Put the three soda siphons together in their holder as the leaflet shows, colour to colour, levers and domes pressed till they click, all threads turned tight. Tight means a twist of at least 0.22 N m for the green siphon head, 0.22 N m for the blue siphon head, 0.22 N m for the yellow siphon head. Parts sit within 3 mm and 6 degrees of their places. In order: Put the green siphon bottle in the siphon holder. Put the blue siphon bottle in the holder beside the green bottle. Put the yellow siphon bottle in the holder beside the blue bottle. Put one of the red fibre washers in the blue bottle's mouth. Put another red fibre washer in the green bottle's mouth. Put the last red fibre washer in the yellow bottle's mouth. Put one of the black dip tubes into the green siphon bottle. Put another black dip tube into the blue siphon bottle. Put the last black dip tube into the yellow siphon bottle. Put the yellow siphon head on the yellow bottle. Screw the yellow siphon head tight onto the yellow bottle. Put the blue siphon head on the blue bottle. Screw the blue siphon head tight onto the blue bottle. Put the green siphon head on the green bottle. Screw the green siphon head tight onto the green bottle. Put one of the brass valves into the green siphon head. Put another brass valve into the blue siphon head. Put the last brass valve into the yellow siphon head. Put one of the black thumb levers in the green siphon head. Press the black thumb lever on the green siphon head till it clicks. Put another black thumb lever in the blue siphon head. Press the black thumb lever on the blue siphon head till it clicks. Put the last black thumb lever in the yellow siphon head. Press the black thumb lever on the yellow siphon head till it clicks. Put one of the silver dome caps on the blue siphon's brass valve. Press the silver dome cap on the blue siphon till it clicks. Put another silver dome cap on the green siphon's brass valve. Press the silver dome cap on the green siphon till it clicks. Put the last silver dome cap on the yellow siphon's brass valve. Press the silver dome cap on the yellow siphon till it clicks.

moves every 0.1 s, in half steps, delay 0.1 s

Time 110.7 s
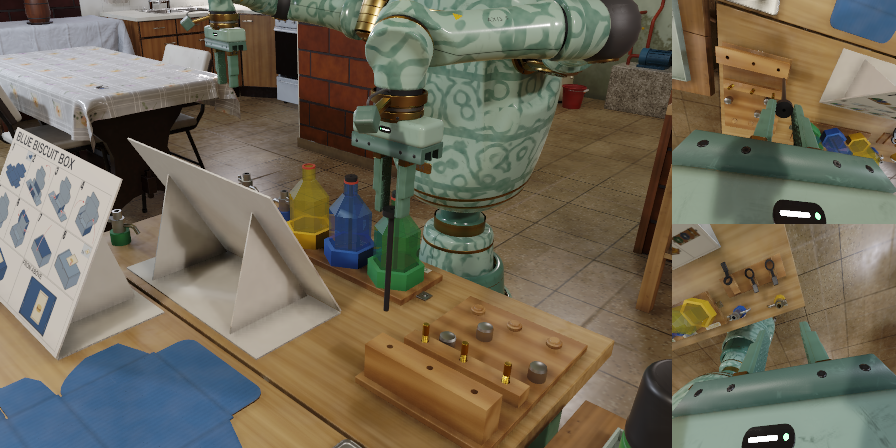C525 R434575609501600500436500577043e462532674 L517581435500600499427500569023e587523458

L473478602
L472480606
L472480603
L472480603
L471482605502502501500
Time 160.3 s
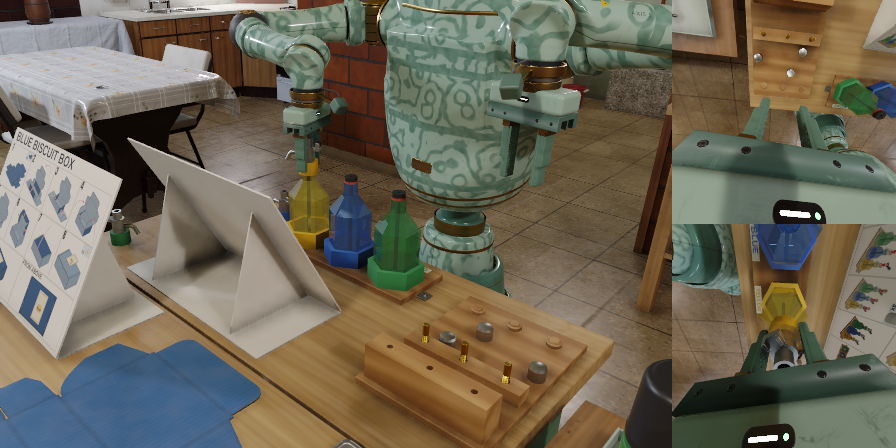C525 R483605546500600501462501408040e448543608 L564575450500600500437500577039e635529464

R500498500499396502500
R500498500500402500500
R500498500500438500500
hold
hold
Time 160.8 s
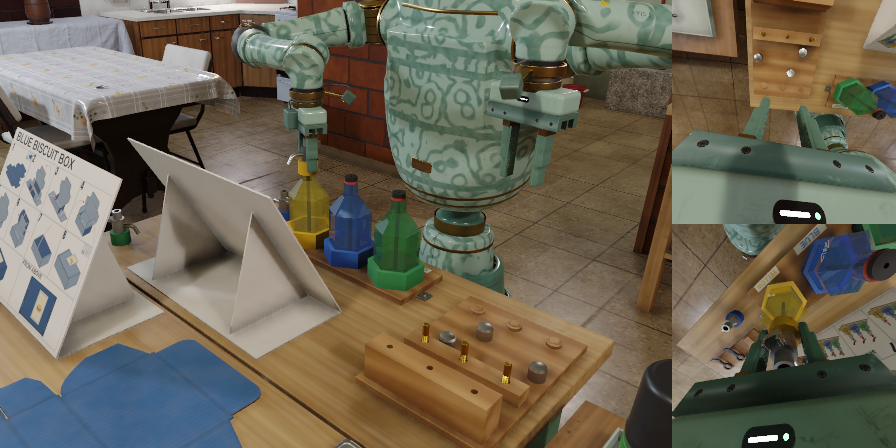C525 R483604546500600501536501407040e449550608 L564575450500600500437500577039e635529464

hold
R500498500499500502525
hold
hold
R500500503
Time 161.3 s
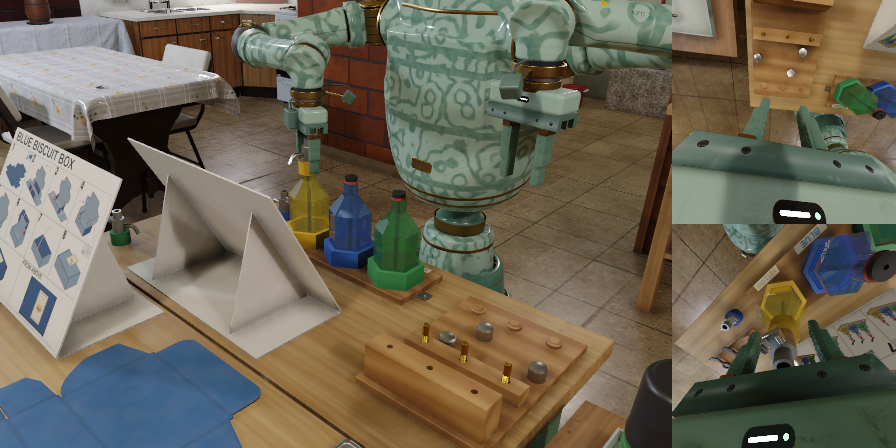C525 R483604546499600500536500407065e449550608 L564575450500600500437500577039e635529464

hold
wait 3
R500500503
R501500506500500500460
R502498504500500500460
R502498501500500500460
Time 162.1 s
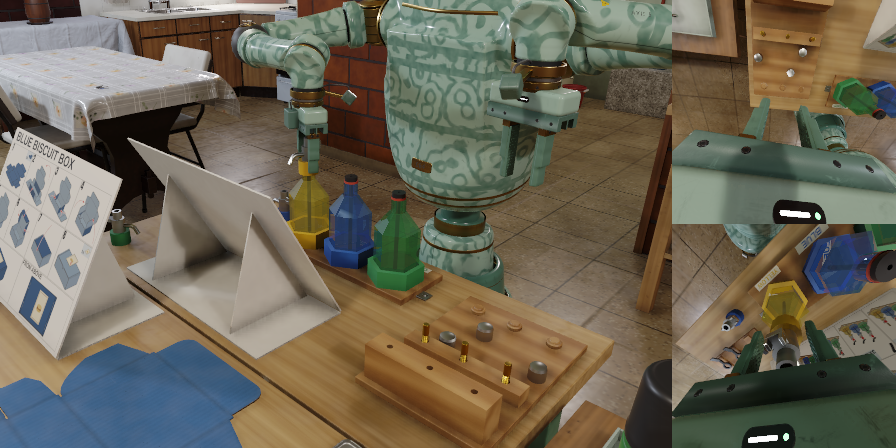C525 R483604546499600500536500407042e449550609 L564575450500600500437500577039e635529464

R502500501500500500490
R502500501500500500490
R503500500500500500490
R502500497
hold
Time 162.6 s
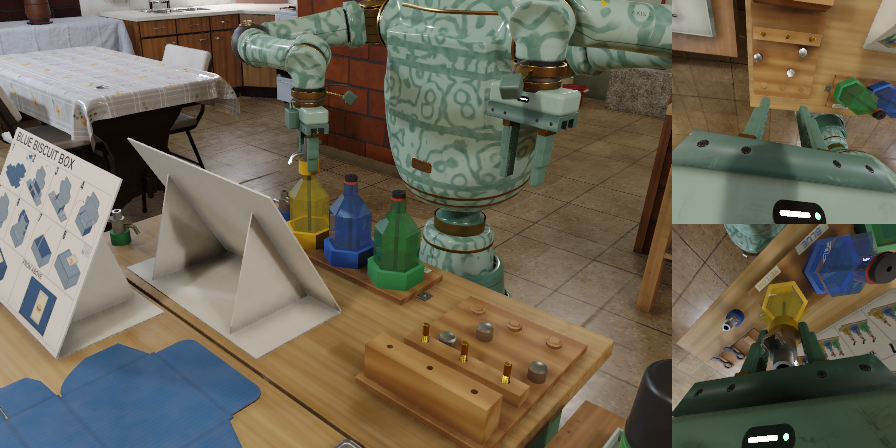C525 R484604546499600501536501407040e449550608 L564575450500600500437500577039e635529464

hold
R502498501498500499500
hold
hold
R503498500498500499525
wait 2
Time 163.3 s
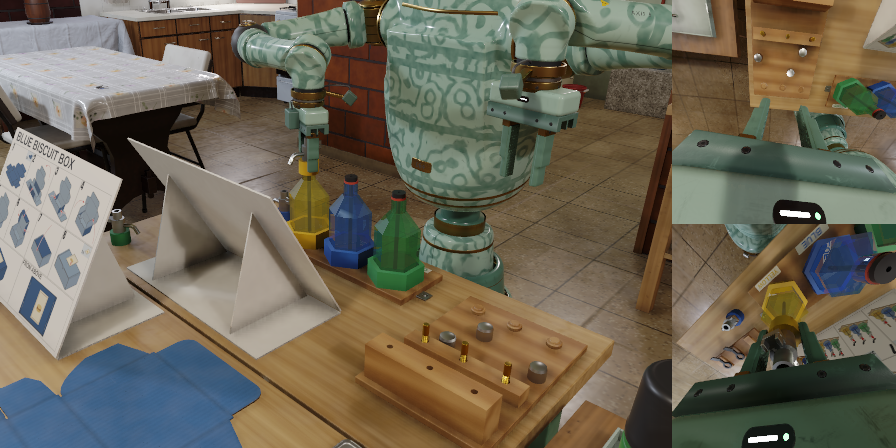C525 R484604546499600501536501407042e449550608 L564575450500600500437500577039e635529464

R499500502
hold
hold
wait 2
R499498502
R496498505500500500460
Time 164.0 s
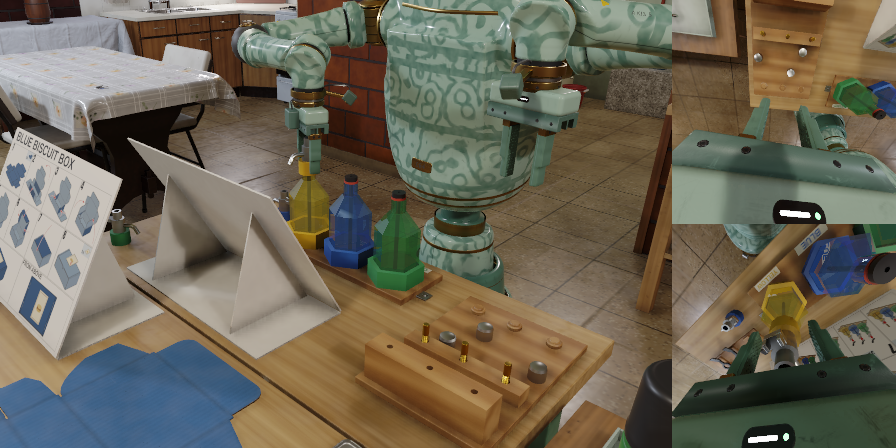C525 R484604546499600500536501407065e449550608 L564575450500600500437500577039e635529464

R498500503500500500460
R500500503500500500460
R500500503500500500490
R502500501500500500490
R501500498500500500490
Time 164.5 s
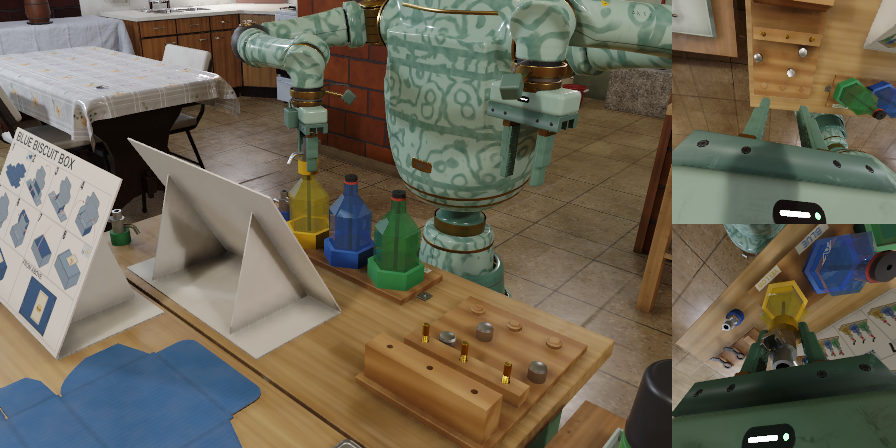C525 R483604546499600500536500407040e449550609 L564575450500600500437500577039e635529464

R502500497
R502500497
hold
R500500500498500499500
hold
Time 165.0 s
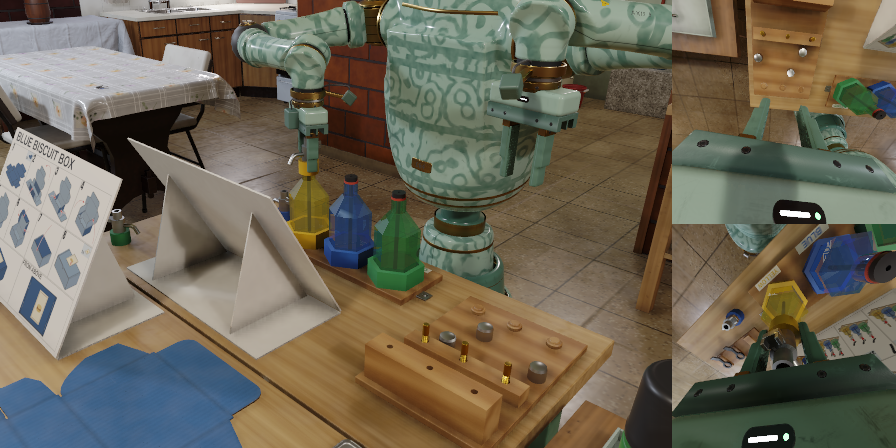C525 R483604546499600501536502407040e449550608 L564575450500600500437500577039e635529464

hold
hold
hold
R502500501498500499525
hold
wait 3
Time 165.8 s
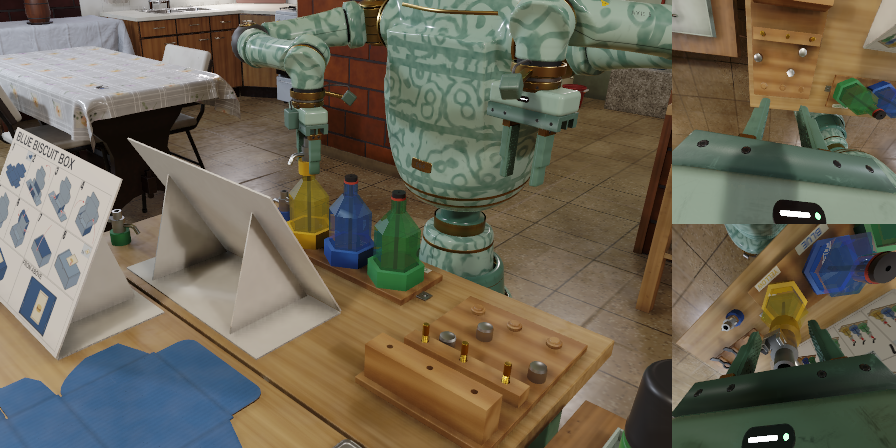C525 R483605546500600501536501407065e449550608 L564575450500600500437500577039e635529464

hold
R500498500
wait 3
R500500503
R501500506500500500460
R501500506500500500460
R500498503500500500460
R499500502500500500490
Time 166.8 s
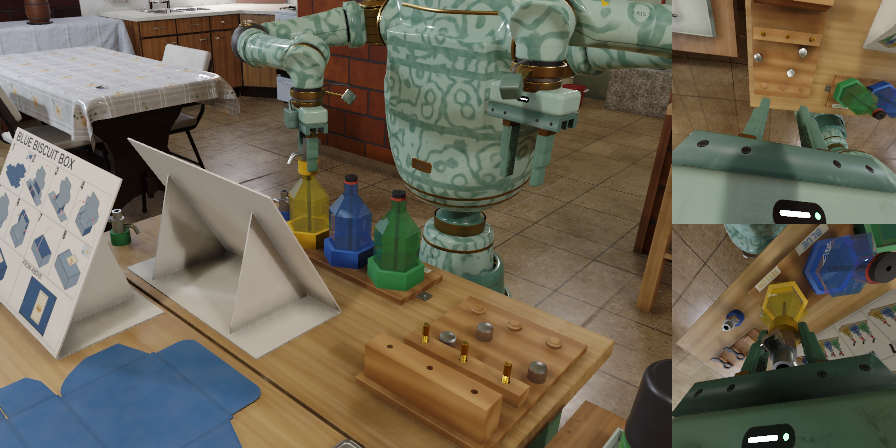C525 R483604546500600501536501407040e449550609 L564575450500600500437500577039e635529464

R500500500500500500490
R501500498500500500490
R502500497
R502500497
hold
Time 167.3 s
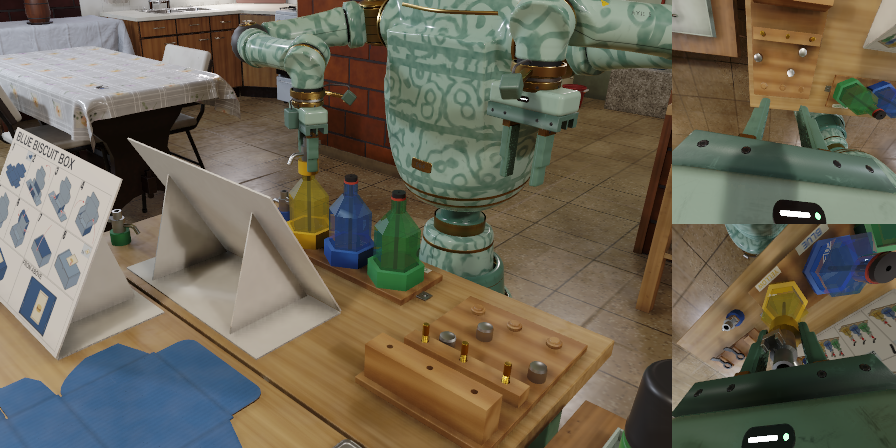C525 R483604546500600501536501407040e449550608 L564575450500600500437500577039e635529464

hold
R501498498497500500525
hold
hold
hold
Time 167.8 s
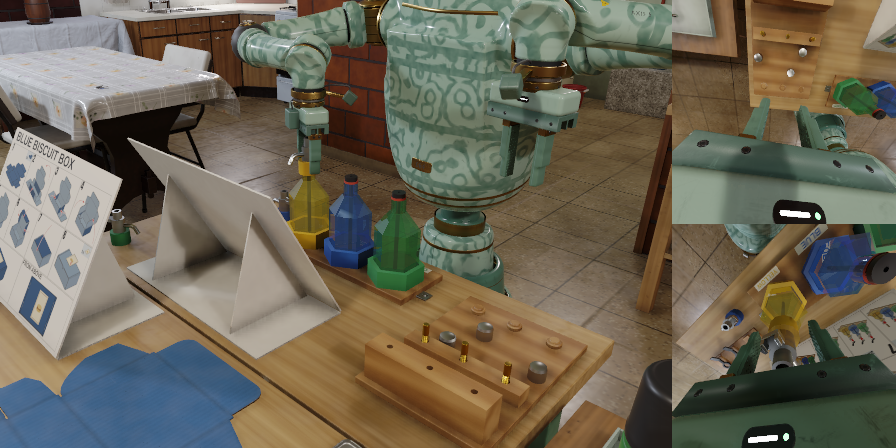C525 R484604545499600501536501407065e449550608 L564575450500600500437500577039e635529464

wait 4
R500500503
R499500504500500500460
R500500503500500500460
R500500500500500500460
R500500500500500500490
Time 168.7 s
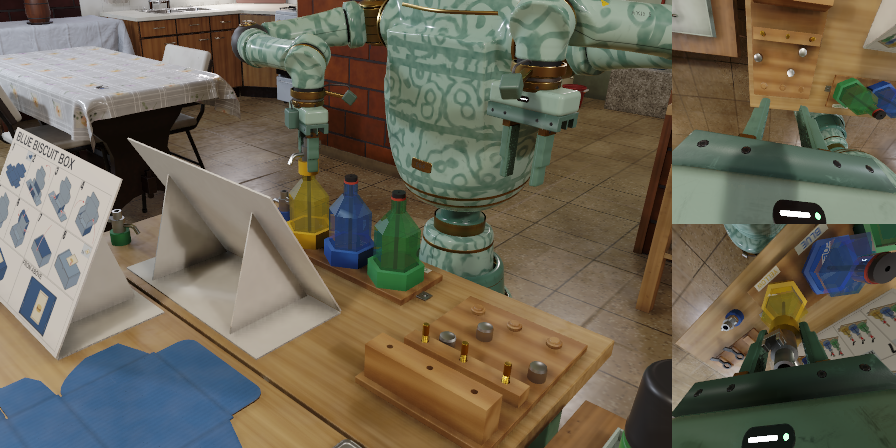C525 R484604546499600500536501407042e449550608 L564575450500600500437500577039e635529464

R500500500500500500490
R500500500500500500490
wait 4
R502500501500544500500
R502500501498588499500e497482500
R502500501498606499500
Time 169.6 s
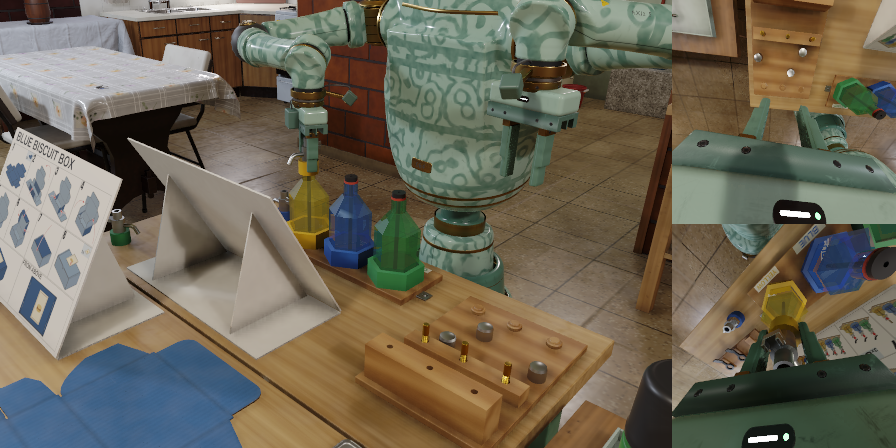C525 R484604546499600501524501403040e449549608 L564575450500600500437500577039e635529464

R502500501498606499500
R500500500498606499500
R500500500500606500500
R500500500500608500500
R502500501497606500500e500478500
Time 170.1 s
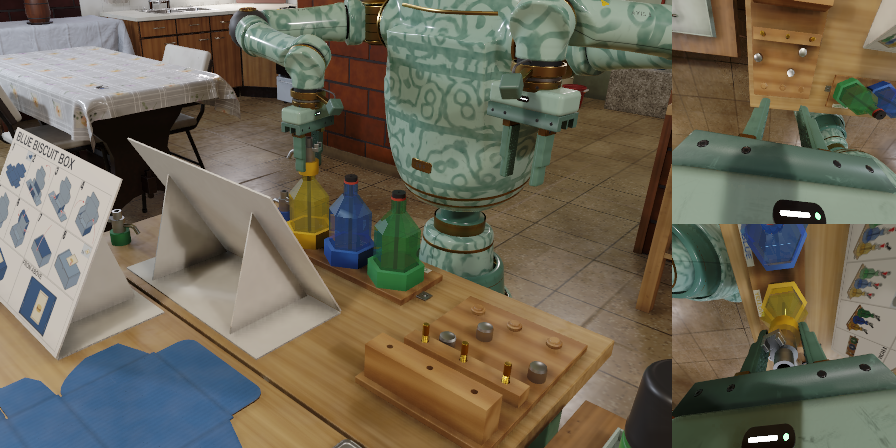C525 R484604546499600501432500427040e448541607 L564575450500600500437500577039e635529464

R502500501499606502500
R500500500500600500500
R500500500500570500500
R502500501499538502500
R500500500499522502500
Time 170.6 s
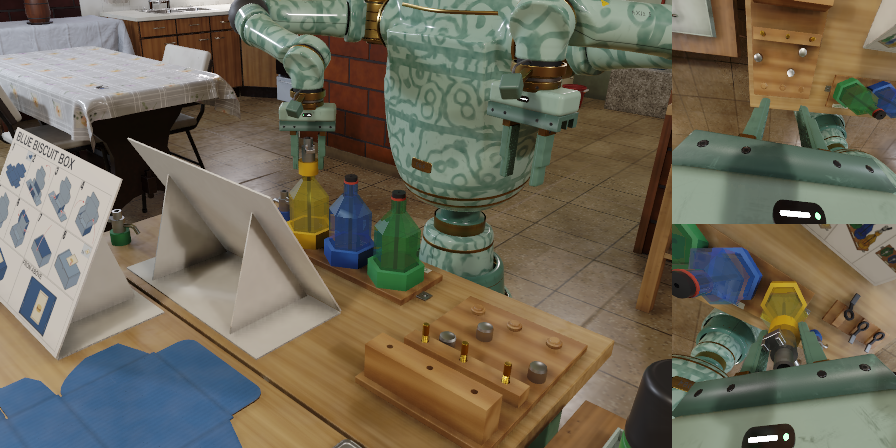C525 R484605546500600501400500506040e449535606 L564575450500600500437500577039e635529464

R500500500500520500500
R500500500500520500500
R502500501499520502500
R500500500500494500500
hold
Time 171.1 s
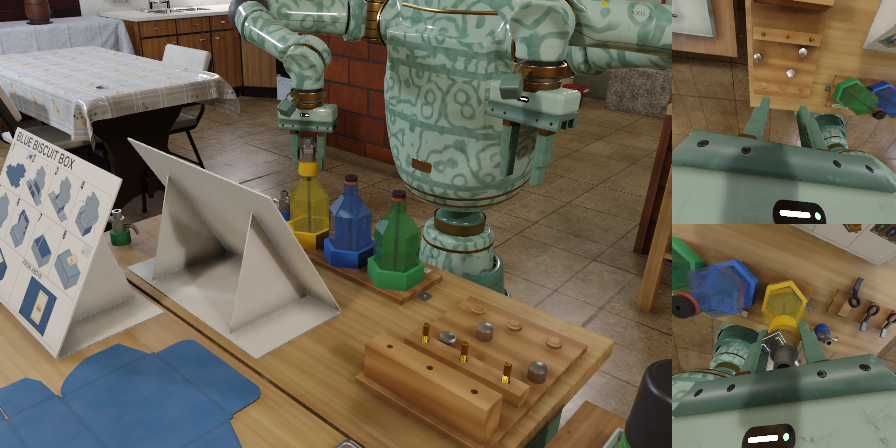C525 R484605546500600501403500522040e449533606 L564575450500600500437500577039e635529464

hold
hold
hold
R502500501500496500500
R502500501500492500500
R502500501500488500500
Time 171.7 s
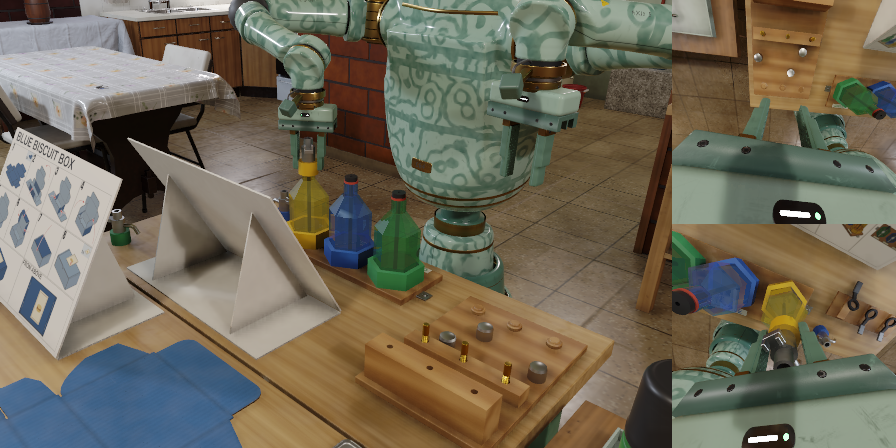C525 R484605546500600501402500518040e449534606 L564575450500600500437500577039e635529464

R500500500500488500500
R500498500500484500500
R500498500500484500500
R500498500500484500500
R500498500500482500500
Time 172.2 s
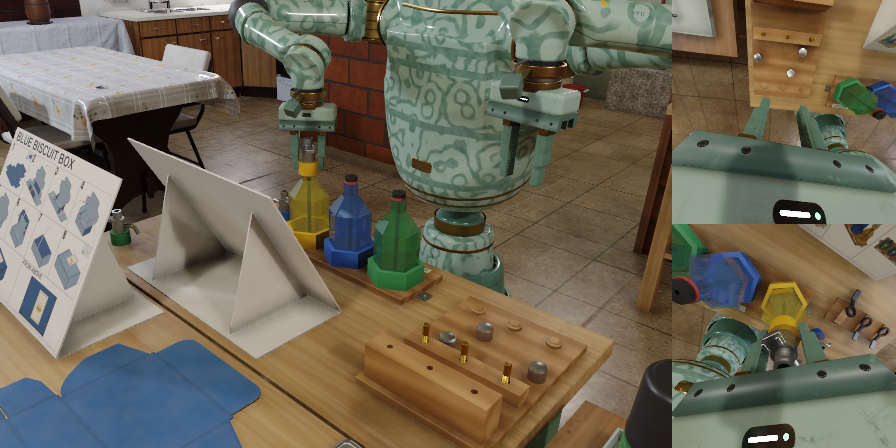C525 R484605546500600501400500508040e449535606 L564575450500600500437500577039e635529464

R500498500500480500500
R500498500500474500500
R500498500500456500500
R500498500500442500500
R502498501500458500500
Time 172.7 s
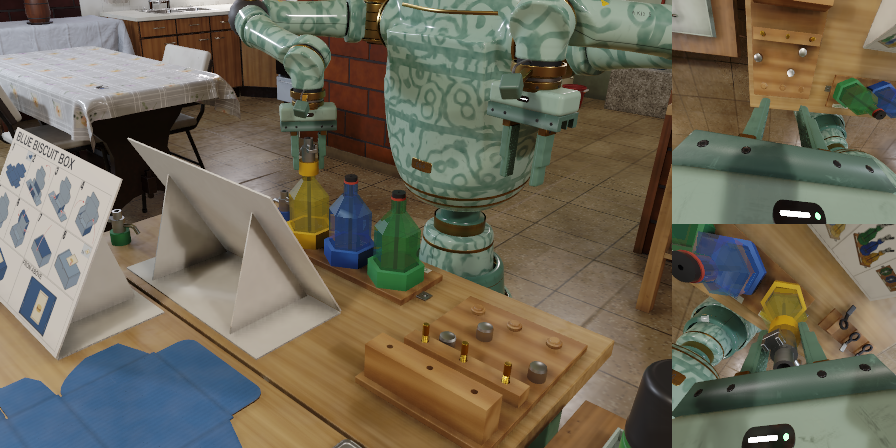C525 R484605546500600501402500482040e449536607 L564575450500600500437500577039e635529464

hold
hold
hold
R500498500500500500525
hold
